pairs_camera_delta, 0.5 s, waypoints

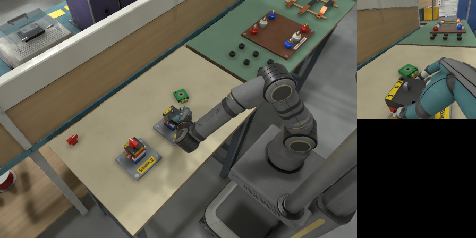R -16 -18 1072, -58 -6 81, 67 -60 44, 35, tips 13 6 105, 13 69 106, 5 38 53. Base. Camera 950, 1 -58 -82

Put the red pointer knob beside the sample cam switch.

position x=+26 y=-2 z=-43 grip=+10 thumb thumb_x=+0 thumb_y=-6 thumb_z=+0 index index_x=+0 index_y=+10 index_z=+0 middle middle_x=+0 middle_y=-2 middle_z=+8 | base forward=+0 left=+0 turn_left=+0.0
